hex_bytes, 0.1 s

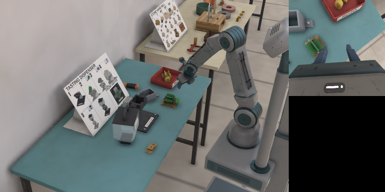R 233 1214 1855, -13 88 46, 83 -16 54, 55. Base. Camera 2092, 0 57 82, 100 0 0

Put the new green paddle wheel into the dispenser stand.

79477A7A78508386CC7F3800800800
